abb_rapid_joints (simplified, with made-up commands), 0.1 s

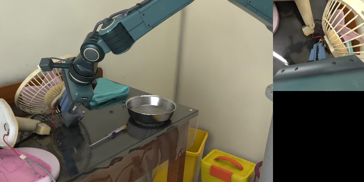R joints -16 58 70 37 30 -32, 649 34 75, 37 -44 -82, 28 -79 55, 5. Camera 537 856 426, -8 -93 -35, -100 7 4
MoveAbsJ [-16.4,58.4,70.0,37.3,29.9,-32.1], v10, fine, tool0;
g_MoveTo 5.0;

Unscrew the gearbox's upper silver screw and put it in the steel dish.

MoveAbsJ [-16.7,58.4,70.4,37.1,29.6,-54.7], v20, fine, tool0;
g_MoveTo 0.0;
